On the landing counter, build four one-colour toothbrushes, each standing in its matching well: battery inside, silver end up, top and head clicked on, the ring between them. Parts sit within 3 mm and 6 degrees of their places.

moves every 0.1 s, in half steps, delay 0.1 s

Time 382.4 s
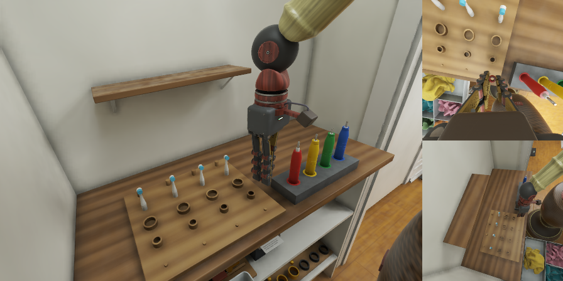C529 R529576353499600500576501565015e603442310

R574424542501524497500
R570428539499520498500
R564438535499514498500
R553456530501510497500
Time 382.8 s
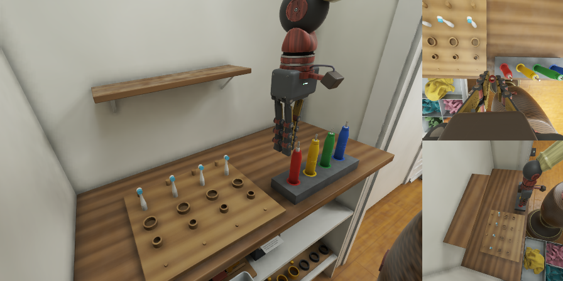C529 R543561361498600500585502552015e616438304

R543476524
R528500515
R515514508
R507514501
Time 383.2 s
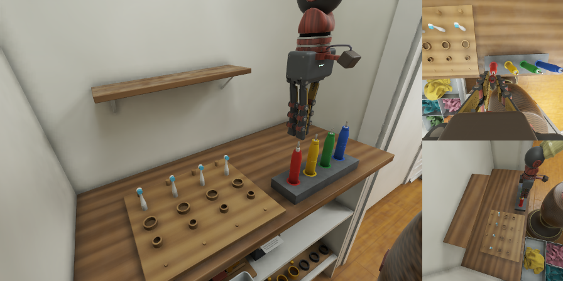C529 R551558365500600500587500549015e617437304

hold
hold
hold
hold
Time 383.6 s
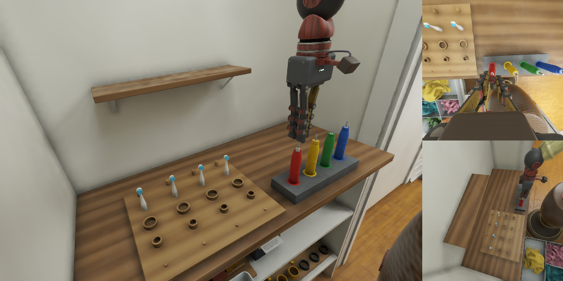C529 R551560365500600500587500549015e617437304

R501506502
R502516504
R501520502
R503518501
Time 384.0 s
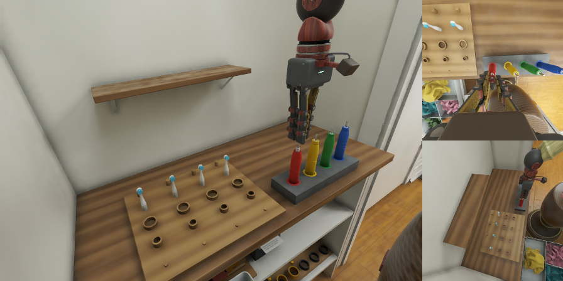C529 R551562365500600500587500549015e616438305

R502514499
R504514498
R502516499
R504516500
